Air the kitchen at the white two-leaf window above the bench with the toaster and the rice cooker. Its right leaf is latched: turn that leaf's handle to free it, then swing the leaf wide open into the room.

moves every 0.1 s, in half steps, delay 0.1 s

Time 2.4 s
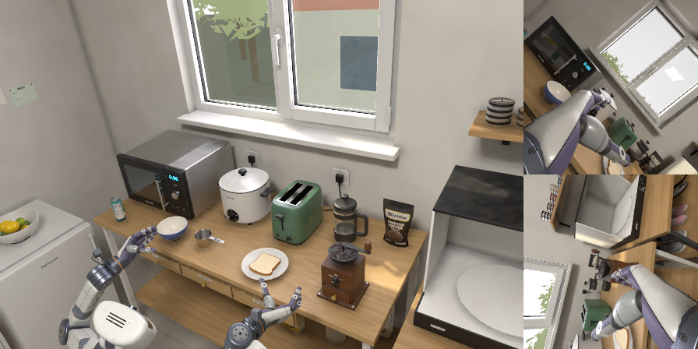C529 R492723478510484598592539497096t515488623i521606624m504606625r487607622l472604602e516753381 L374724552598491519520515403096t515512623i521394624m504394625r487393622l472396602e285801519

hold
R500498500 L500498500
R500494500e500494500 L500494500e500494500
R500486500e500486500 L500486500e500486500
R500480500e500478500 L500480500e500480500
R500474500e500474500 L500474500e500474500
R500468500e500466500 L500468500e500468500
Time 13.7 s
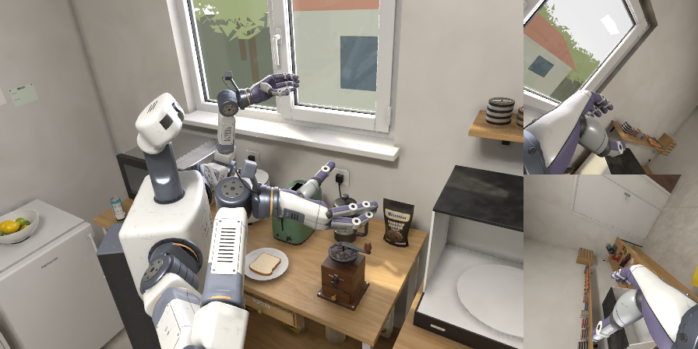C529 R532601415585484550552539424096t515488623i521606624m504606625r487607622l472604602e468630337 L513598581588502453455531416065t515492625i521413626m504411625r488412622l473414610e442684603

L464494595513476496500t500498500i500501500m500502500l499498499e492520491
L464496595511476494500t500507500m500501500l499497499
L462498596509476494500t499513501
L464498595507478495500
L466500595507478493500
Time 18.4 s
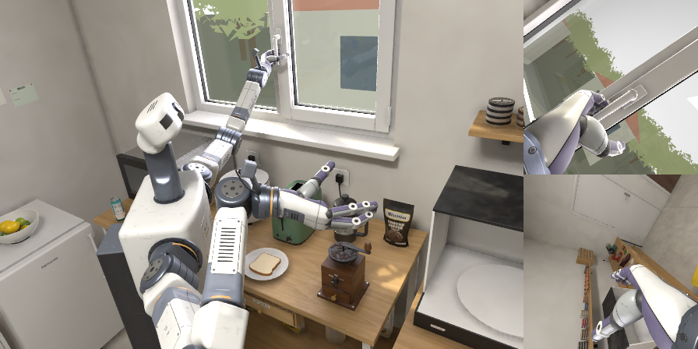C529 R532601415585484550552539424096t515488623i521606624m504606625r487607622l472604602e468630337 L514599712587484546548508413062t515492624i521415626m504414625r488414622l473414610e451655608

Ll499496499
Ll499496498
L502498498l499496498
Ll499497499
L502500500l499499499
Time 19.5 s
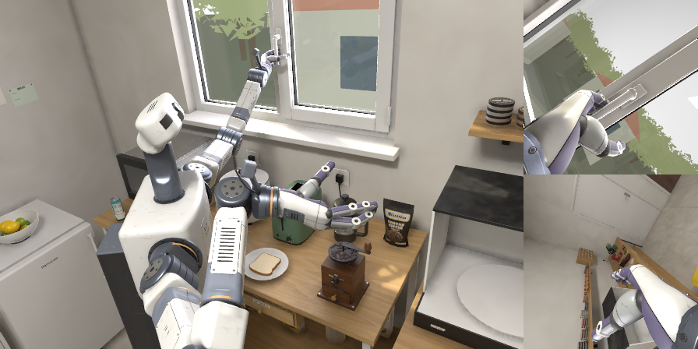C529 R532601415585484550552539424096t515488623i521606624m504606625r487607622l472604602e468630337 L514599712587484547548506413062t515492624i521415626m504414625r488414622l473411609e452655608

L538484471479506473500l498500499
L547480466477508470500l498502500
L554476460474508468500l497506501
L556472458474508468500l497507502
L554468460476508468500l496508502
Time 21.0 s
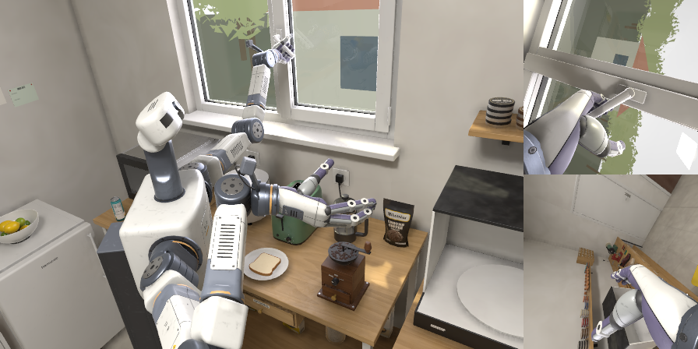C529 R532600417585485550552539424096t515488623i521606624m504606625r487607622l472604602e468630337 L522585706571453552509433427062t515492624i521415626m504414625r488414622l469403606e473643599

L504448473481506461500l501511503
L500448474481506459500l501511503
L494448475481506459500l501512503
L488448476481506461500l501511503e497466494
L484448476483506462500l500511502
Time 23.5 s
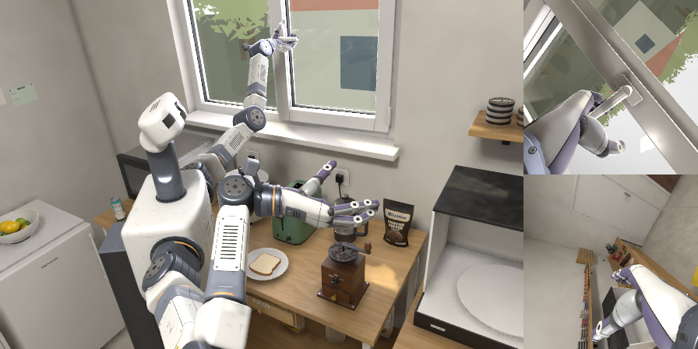C529 R533601416585485550551539424096t515488623i521606624m504606625r487607622l472604602e468630337 L520573704548438562465422449062t515492624i521415625m504414625r488414622l468417611e474632596

L487488482506498489500t500489500i500513500m500512500r500512500l503497499
L487496482512498486500t500489500i500511500m500512500r500512500
L487500482517498483500t500490500i500498500m500512500r500512500l501503501
L486504480521498482500t500490500m500510500r500508500
L488508478525496481500t500496500i500495500r500506500
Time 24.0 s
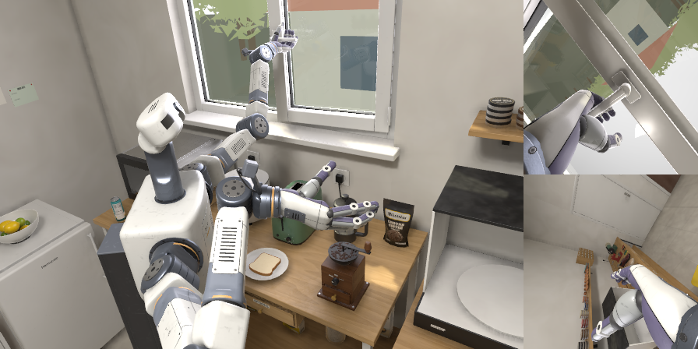C529 R532601415585485550551539424096t515488623i521606624m504606625r487607622l472604602e468630337 L518572700540427555458432440030t515476625i521430625m504433625r488432622l472410608e477642596

L487512474527496479500t500496500
L487514470529494479500t500498499i500502500r500501500
L486514466531492480500t501487496i500508499m500503499r500501499
L487514458531490480500t503476491i500514497m500507497r500503499l500502500
L485514446531486482500t504470486i499518496m500509496r500505498
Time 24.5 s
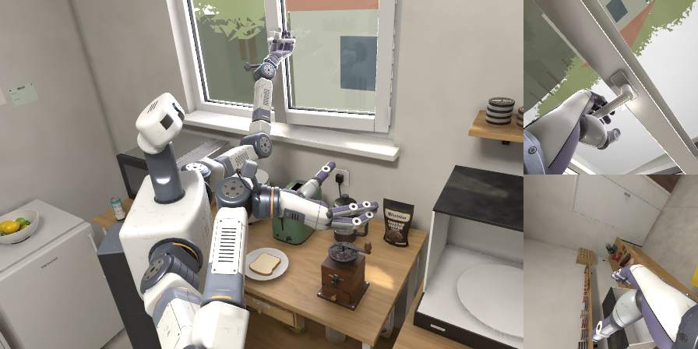C529 R532601415585484550552539424096t515488623i521606624m504606625r487607622l472604602e468630337 L514574693523409536451458424020t515468624i521427625m504439625r488437622l473412609e478660596

L484512430528482485500t503477489m500507497r500505498l500502500
L481506414524478488500t501489495m500505499l500502500
L483504401519474491500t500499501i500505499m500503500r500502500
L486502397511470496500t499506504i500502500m500501501r500500501
L492500396504470499500t498523509i501501502m500491503r500499501l500516501
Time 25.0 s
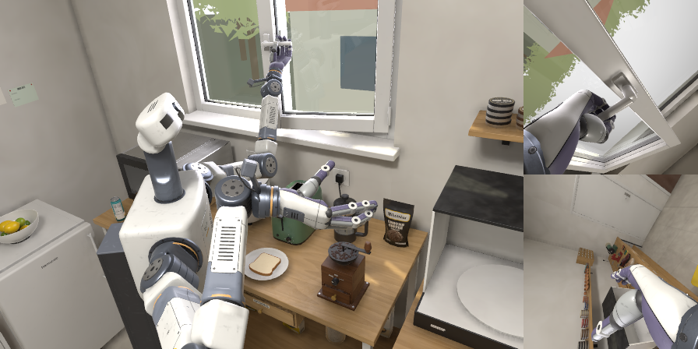C529 R532601415585484550551539424096t515488623i521606624m504606625r487607622l472604602e468630337 L508577674506401516463483409000t517445616i520438623m504447623r487439621l473416609e484677587

L497500397500472500500t498522507i501500502m500488503r500498501l500516501
L501500400500472500500t498517505i500501501m500488503l499514501
L503498400502472500500i500502500m500497500l500507500
L507498399504474499500m500502500l500507499
L511496399506476499500l500506499
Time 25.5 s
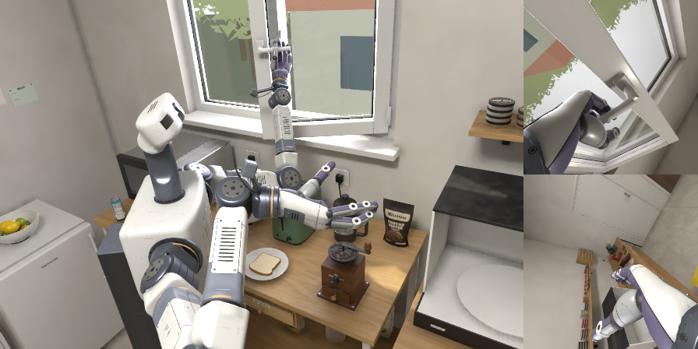C529 R532601415585484550551539424096t515488623i521606624m504606625r487607622l472604602e468630338 L506577648502401514488485402016t515467624i521439625m504435626r487438622l472431611e504679559

L515498400506476499500m500502500l500506499
L519498399506476499500l501507498
L526498400506476499500l501506498
L530498402508478501500
L532500403508478501500
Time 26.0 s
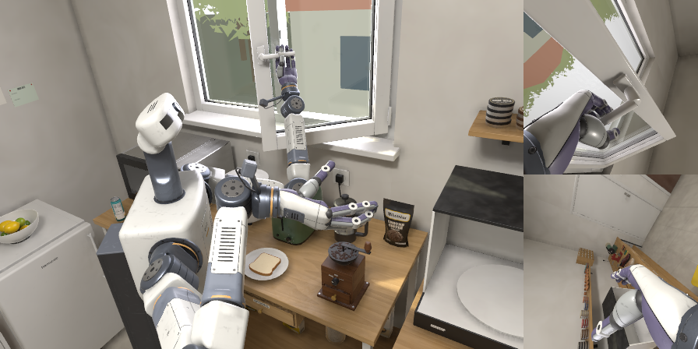C529 R532601415585484550551539424096t515488623i521606624m504606625r487607622l472604602e468630338 L510577622499400510511490401014t515468624i521439625m504438626r487438622l473437609e511679534

L537500408508478501500e498508440
L541500410509476503500e494514454
L544502413509476503500l500501500e491522469
L548502415507476503500l500501500e491522481
L555500416507476503500l500499500e490522491
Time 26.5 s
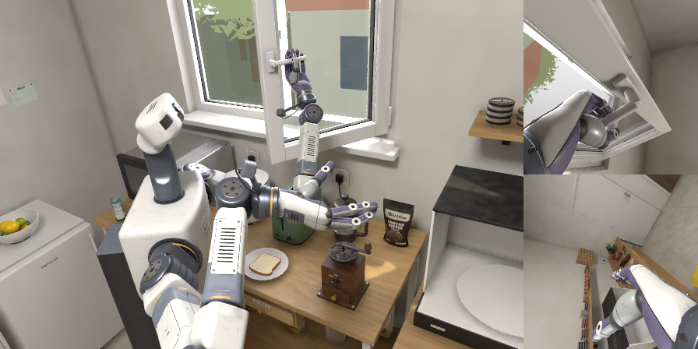C529 R532601415585484550551539424096t515488623i521606624m504606625r487607622l472604602e468630337 L519577597499400502532498405014t515468624i521439625m504438626r487438622l473439608e511681520

L557500419507478503500e494516503
L556502425504478501500e495512509
L554502434504480501500e498506514
L549500445504482501500l500501500e501500520
L545500454502484502500e502498522
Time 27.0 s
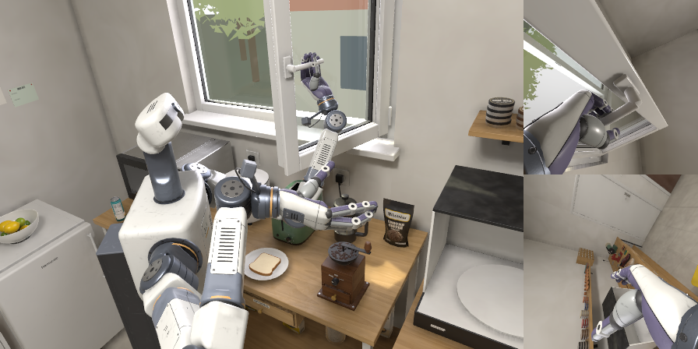C529 R532601414585484550552539424096t515488623i521606624m504606625r487607622l472604602e468630337 L533577577501400498551502414014t515468624i521439625m504438626r487438622l473437609e509685520

L540500461500486502500e504494522
L535500468500488502500l500500501e503492520
L528500475502490500500e504492522
L523500480502492500500e503492520
L516500487l500499500e503496516
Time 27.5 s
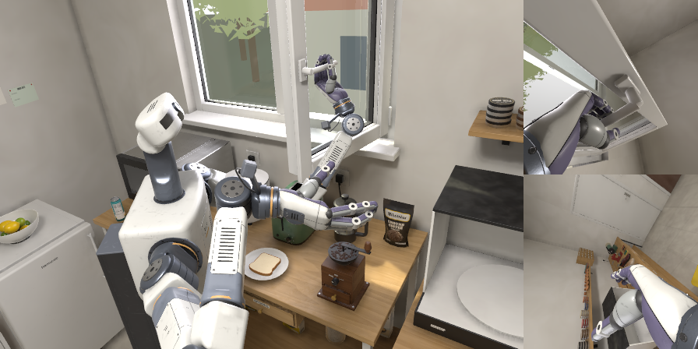C529 R532601415585484550552539424096t515488623i521606624m504606625r487607622l472604602e468630337 L543577567502400497561503421014t515468624i521439625m504438626r487438622l473437609e510683525

L511500492500498502500e500500512
hold
hold
Ll499501500
hold
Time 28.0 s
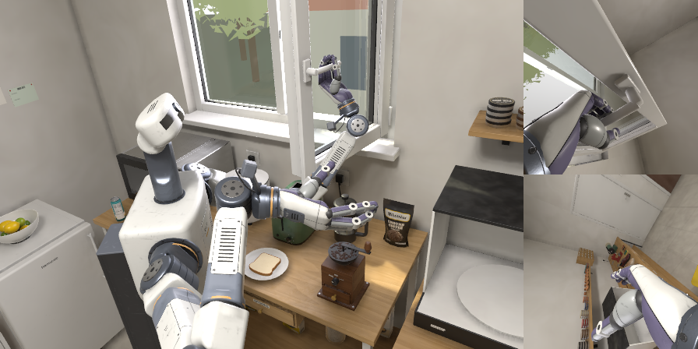C529 R532601414585484550552539424096t515488623i521606624m504606625r487607622l472604602e468630337 L546577565503400497563504422014t515468624i521439625m504438626r487438622l472436610e510683528

L500500500l500501500
hold
hold
L500500500l500500499
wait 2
Lt500511500i500489500m500489500r500491500l500492500
Lt500523500i500477500m500480500r500480500l500478500
Lt500533500i500471501m500474500r500472500l499471498
Lt501535499i500467500m500469501r501472501l500471495
Lm500477500r500479500l500480493
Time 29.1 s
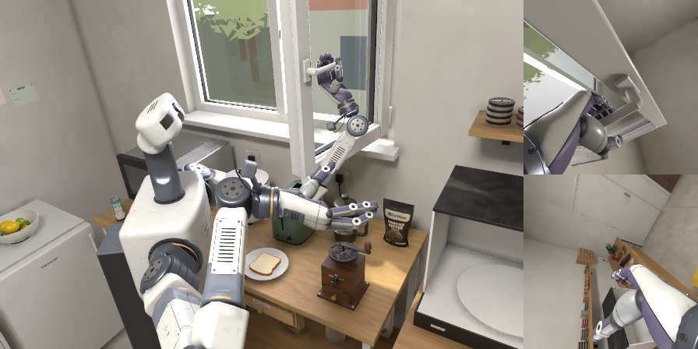C529 R532601414585484550552539424096t515488623i521606624m504606625r487607622l472604602e468630337 L546577565503400497563504422053t515488625i521419626m504420626r487420622l472416609e510683528

Lm500482499r500487499
Lt500504499i500494499r500490499
Lr500493499l500498499
hold
hold
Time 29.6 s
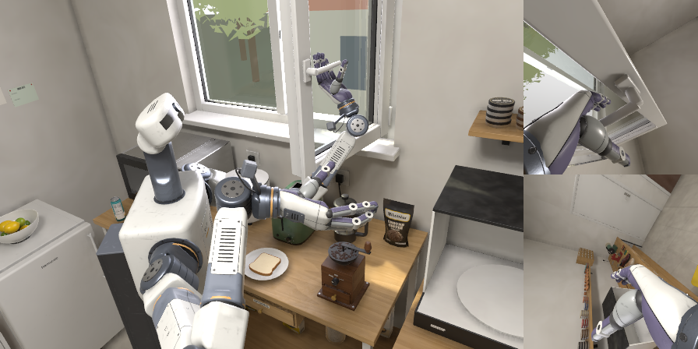C529 R532601414585484550552539424096t515488623i521606624m504606625r487607622l472604602e468630337 L546577565503400497563504422096t515512623i521394624m504394625r488394622l472396602e510683528

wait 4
L500502500
L500504500
L500510500e496508513
L500516500e495512517
L502522498e493516517
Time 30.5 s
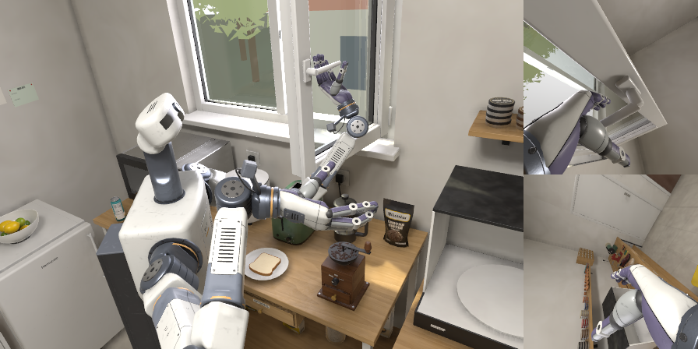C529 R532601414585484550552539424096t515488623i521606624m504606625r487607622l472604602e468630337 L546579565503400497563504422096t515513623i521394624m504394625r488393622l472395602e510684528

L503528495e491520518
L506536489e488524522
L509544480e486526525
L513552469500502498500e483530521
L516556453500508500500e482532513
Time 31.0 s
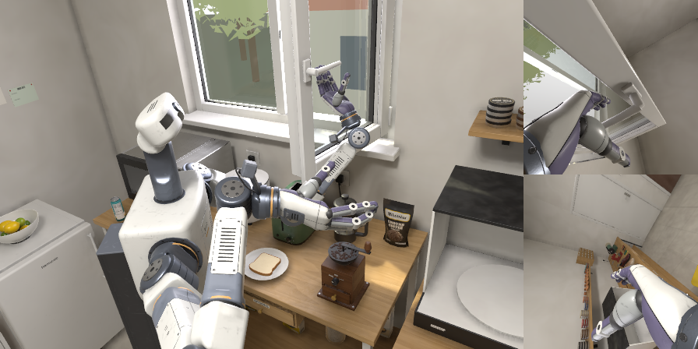C529 R532601415585484550552539424096t515488623i521606624m504606625r487607622l472604602e468630337 L547588562503400497563504422096t515513623i521394624m504393625r488393622l472395602e506690534

L515552435500516500500e481530507
L511546419500524500500e483528505
L505540410502526500500e487522504
L500532403502526500500e491514506
L496524407500522500500e497504507
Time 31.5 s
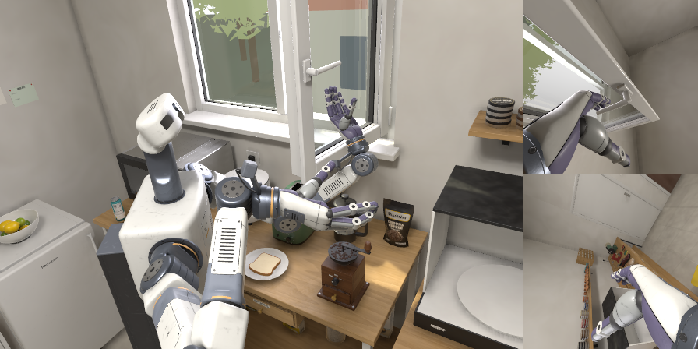C529 R532601414585484550552539424096t515488623i521606624m504606625r487607622l472604602e468630337 L550601542502400497548504412096t515513623i521394624m504393625r488393622l472395602e502698536

L494518416500518500500e503496506
L494512428500512500500e505492503
L493508444502508500500e506492497
L493504457502506498500e503496491
L495504468
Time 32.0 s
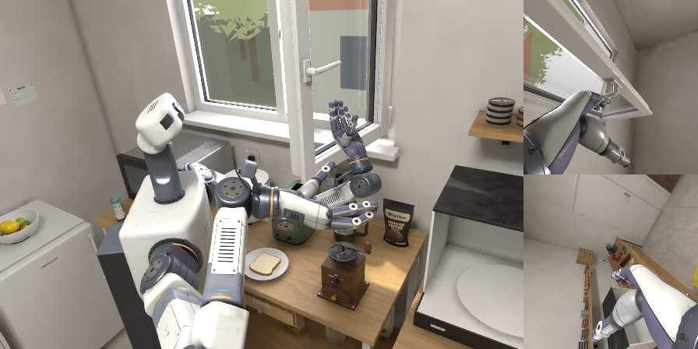C529 R532601414585484550552539424096t515488623i521606624m504606625r487607622l472604602e468630337 L548605523502400497536504407096t515513623i521394624m504393625r488393622l472396602e502697536

L497502480500502500500
hold
hold
hold
hold
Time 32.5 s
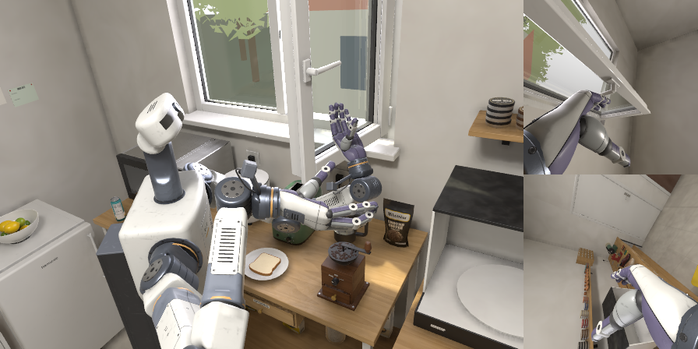C529 R532601414585484550552539424096t515488623i521606624m504606625r487607622l472604602e468630337 L548605519502400497534504406096t515513623i521394624m504393625r488393622l472396602e502698534

hold
hold
hold
hold
hold
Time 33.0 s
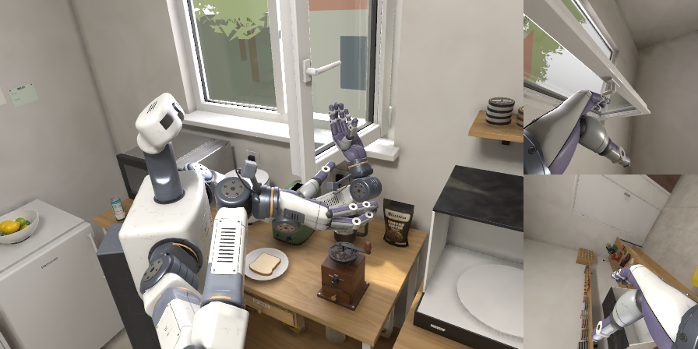C529 R532601414585484550552539424096t515488623i521606624m504606625r487607622l472604602e468630337 L548605519502400497534504406096t515513623i521394624m504393625r488393622l472396602e502698534

hold
hold
hold
hold
hold
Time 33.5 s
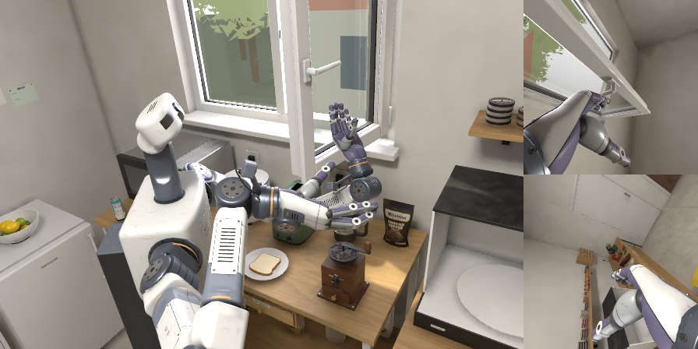C529 R532601415585484550552539424096t515488623i521606624m504606625r487607622l472604602e468630337 L548605519502400497534504406096t515513623i521394624m504393625r488393622l472396602e502698534

done
